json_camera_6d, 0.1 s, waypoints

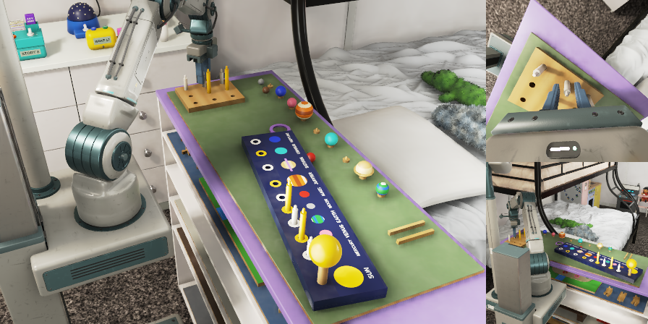R -125 -269 1664, 0 83 55, 45 -49 74, 29. Base. Camera 754, -1 -83 -56
{"arm": {"position": [-0.125, -0.269, 1.664], "rotation": [-0.892, -0.246, 0.379, 0.452, -0.495, 0.743], "gripper": 0.029}, "base": [0.000, 0.000, 0.000]}

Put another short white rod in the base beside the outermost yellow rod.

{"arm": {"position": [-0.125, -0.270, 1.664], "rotation": [-0.889, -0.250, 0.382, 0.457, -0.490, 0.742], "gripper": 0.000}, "base": [0.000, 0.000, 0.001]}
